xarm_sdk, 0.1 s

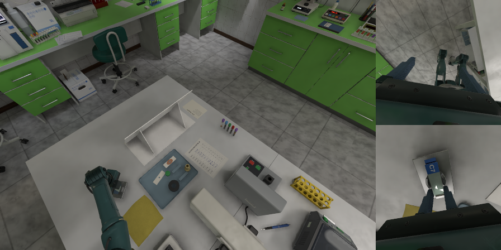R 452 -373 49, 0 0 -100, 97 -23 0, 25. L 326 243 313, 0 0 -100, 0 -100 0, 110. Base. Camera 257 -692 860, 55 -7 -84, -10 -99 1
right.set_servo_cartesian([452.3, -372.7, 48.5, -179.8, -0.2, 76.4])
right.set_gripper_position(197)
left.set_servo_cartesian([326.2, 242.9, 313.3, 180.0, 0.0, 0.0])
left.set_gripper_position(850)
base.move(0.0, 0.0, 0.0)

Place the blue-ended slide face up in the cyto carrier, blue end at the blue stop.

right.set_servo_cartesian([452.3, -372.7, 43.5, -179.8, -0.3, 76.4])
right.set_gripper_position(180)
left.set_servo_cartesian([326.1, 242.9, 313.3, 180.0, 0.0, 0.0])
base.move(0.0, 0.2, 0.0)
